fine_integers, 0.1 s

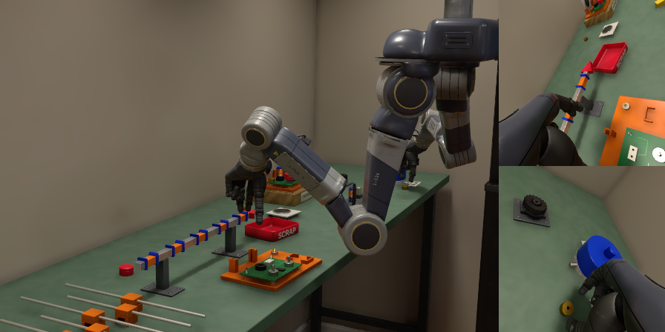R 331 -746 46, 0 0 -100, 77 -64 0, 23, tips 15 20 125, 15 73 125, 6 44 74, -10 41 66, -22 39 60. L 401 260 138, 0 0 -100, -71 71 0, 96, tips 15 11 124, 24 -104 125, 6 -105 125, -10 -40 66, -22 -39 60. Base. Camera -304 1586 533, 46 -87 -19, -88 -47 1
33126,-74618,4571,-28434,-13332,-25,2327,1509,2004,12454,1519,7307,12546,623,4355,7404,-965,4052,6610,-2156,3909,5980,40082,25974,13782,-12019,28997,-46,9600,1510,1058,12353,2407,-10396,12485,633,-10463,12528,-952,-4034,6618,-2166,-3902,5966,0,0,0

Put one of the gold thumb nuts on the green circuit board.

33163,-74478,2709,-28425,-13334,-27,2334,1472,2047,12490,1517,7348,12573,619,4355,7414,-966,4053,6612,-2127,3857,5955,40084,25973,13780,-12020,28998,-53,9600,1511,1156,12376,2400,-10408,12534,627,-10444,12530,-953,-4037,6632,-2153,-3901,5971,-8,1,1
